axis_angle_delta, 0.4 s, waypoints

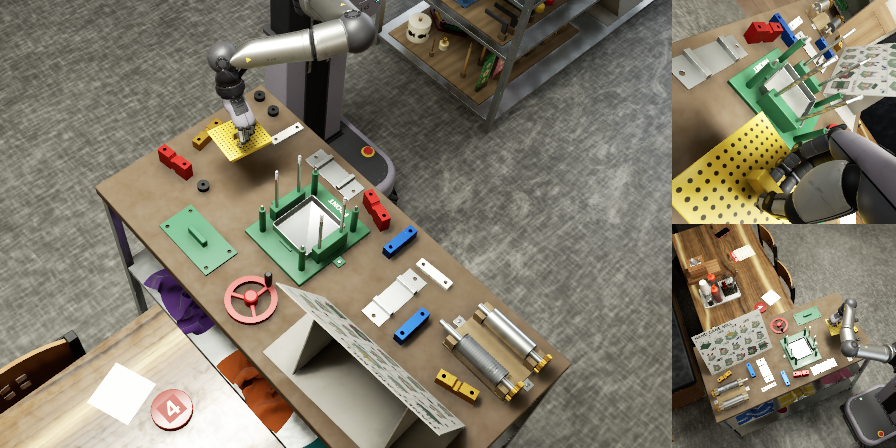R 216 -508 159, -23 -5 -97, 97 -10 -22, 7, tips 13 27 106, 18 47 102, 4 47 100, -10 68 102. Base. Camera 1208 -1227 1646, -37 40 -84, 67 74 6

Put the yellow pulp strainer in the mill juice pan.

position: 10.4 0.2 8.9; rotation: 0.15 0.33 0.93 3.9; gripper: 0.0; thumb: 0.1 1.5 -0.4; index: 0.0 -0.6 -0.2; middle: 0.0 -0.5 -0.3; ring: 0.0 0.0 0.0
base: 0.0 0.0 0.0
